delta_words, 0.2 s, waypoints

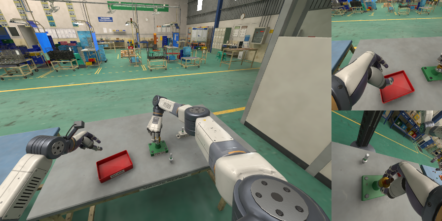R -50 549 580, -1 100 0, -27 0 -96, 28, tips 15 25 124, 24 68 125, 6 68 125, -10 43 56, -22 42 51. L -319 456 438, 48 82 30, 52 0 -85, 21, tips 15 -22 124, 15 -72 126, 6 -43 74, -10 -40 67, -21 -39 60. Base. Camera 643, 0 52 86, 100 0 0

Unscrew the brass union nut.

R near 1 ccw 25 tipright 1 close 15t502526491i498488497m500488495r500500500l500500500 L right 0 open 1t500500500i500500500m500500500r500500500l500500500 B500500500
